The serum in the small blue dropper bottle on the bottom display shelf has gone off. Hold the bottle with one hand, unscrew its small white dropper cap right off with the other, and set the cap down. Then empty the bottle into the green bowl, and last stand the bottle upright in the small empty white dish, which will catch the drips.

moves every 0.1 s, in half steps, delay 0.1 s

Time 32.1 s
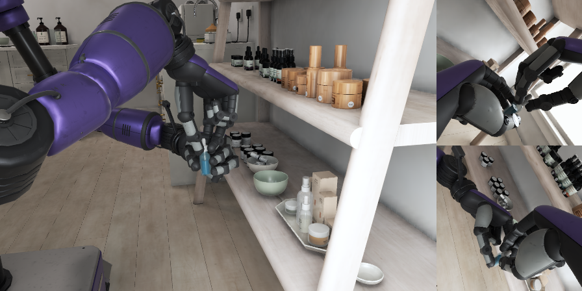C517 R488569483503599488559508580008t526565717i542601720m510595718r483571609l463570598e428529356 L488583484490508401401501510023t526443718i541395719m511393719r482425598l461427589e347556594

R502494498505428509500r500501495l501501496 L506496501504520498500
R502494498505430509500i497489496r500501495l500501496 L506496501504520498500
R502496498503432510500 L506498501504520500500
R500496498503432508500t503516495r499501496l500501496 L506498501504520500500
R500496500501428508500r499502496l500501497 L504496500502520498500
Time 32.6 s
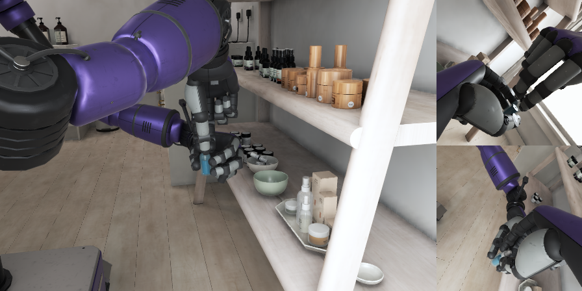C517 R488568483503599490491510599007t525566716i542601720m510595718r483572602l462572592e439515353 L489583484471509405405503530023t526443718i541395719m511393719r482425598l461427589e363550592

R502494500499430508500 L506496499502520498500t502478494i499509497
R500492502497438508500 L506496499504518498500
R498490502497450506500i498488496r499502499l500501499 L502496500504514498500
R498486500497470504500 L500496500504510500500
R498486500498486502500
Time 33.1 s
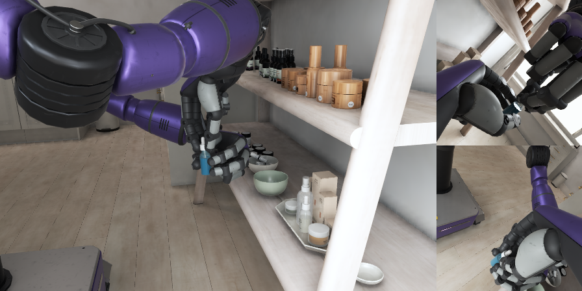C517 R489567483502600492436507577006t525566716i542601719m510595718r482574598l461573589e448506368 L489582484456510411411505545023t527443718i541395719m511393719r482425598l461427589e378543587

R498490502498496500500
R498496500
hold
hold
hold
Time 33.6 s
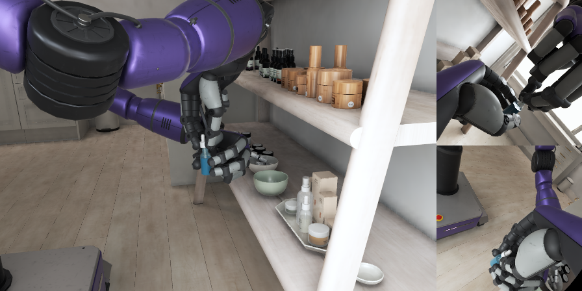C517 R489566484502600491434508574006t525566716i542600719m510595718r482575598l461574589e450504371 L489583484455511411411504546023t527443718i541395719m511393719r482425598l461427589e380542587

R496486500
R496472502
R497456504
R497446504
R495436505
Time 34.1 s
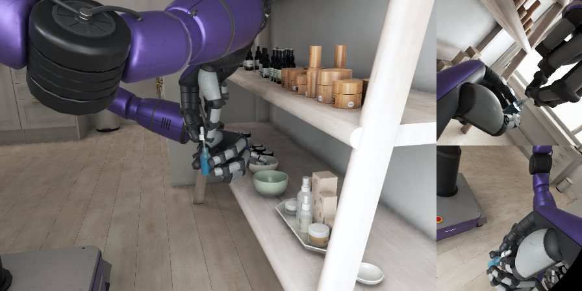C517 R488559484502600491434508575006t525566716i542600719m510595718r482575598l461574589e451503371 L489583484455511411411504546023t527443718i541395719m511393719r482425598l461427589e380542587

R497430504502502498500
R501444490510508487500t505516495i497488496m500494498
R506466469521516473500
R511488454526520469500 L495498507502492498500
R518504449528522468500 L492498515503484496500
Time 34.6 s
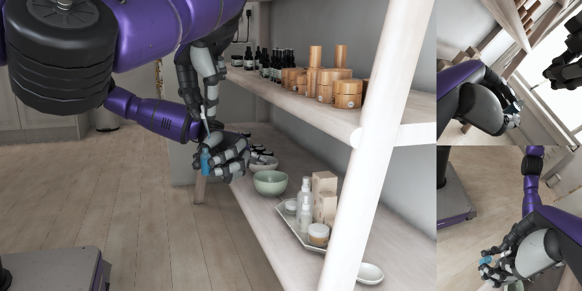C517 R490545481517599501442510581006t526565716i542601720m510594718r482575598l461574589e450501361 L490583484455511411411504545023t527443718i541395719m511393719r482425598l461427589e381542587

R526526447526522469500 L487504528507476495500
R531544440522524469500 L484502532507470495500
R533554436521526471500 L482502534507468495500e412530541
R533556438521526469500e412526402 L484502534505468495500e419526532
R535558437520526467500e423494396 L488502534503468494500e425522517
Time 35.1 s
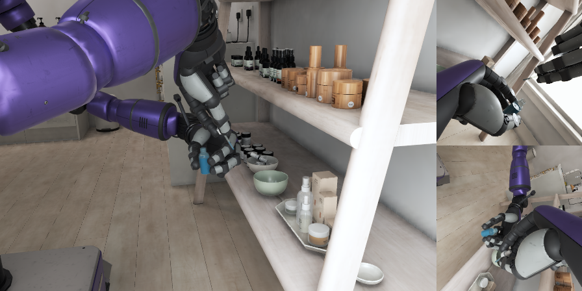C517 R501554467547587513466504594006t526565716i542601720m510594718r482575598l461574589e428513329 L488584491479521405403506523023t527443718i541395719m511393719r482425598l461427589e359549600

R535560437520524465500e432478401 L490502531503470494500e432520508
R531558440520522467500i497487495m500495498e438482421 L496502531503472494500
R527556442520520469500e439500445 L501504528503474496500
R531558440519516470500e443508461 L505504526503474496500
R538564433517510470500e448510470 L511502527505474495500
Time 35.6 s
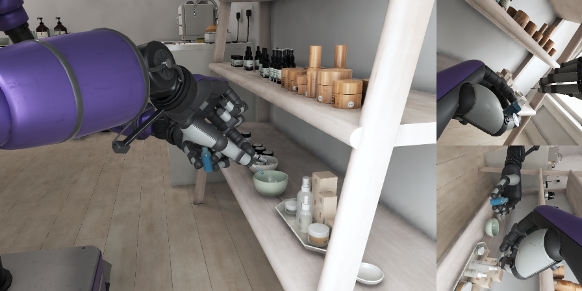C517 R513568451573567514490491599006t526565717i542600719m511594719r482575598l461574589e408511304 L489586500508528404401511495023t527443718i541395719m511393719r482425598l461427589e338553608

R542570427517506470500e448522484 L516504532507472495500
R545576424515500472500e450536500 L524504533507470493500
R540572429511498476500 L526504529507474495500
R532554444508500481500 L521498522503480496500e519492510
R524538461502502486500 L520486512501488494500e534484516
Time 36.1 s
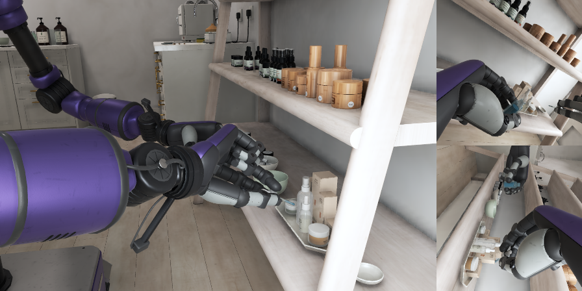C517 R527585432587544523487476596006t526565717i542600719m511594719r482575598l461574589e390518299 L498588510536533413407517468023t527443718i541395719m511393719r482425598l461427589e333551616

R519530470501504490500 L513494507504490498500e560462545
R520530469501504492500 L518500514504488500500e564456547
R526540465503504490500 L519508524506486499500
R537560455508502485500 L529500523508480497500
R543578453508502485500 L536504528510476497500
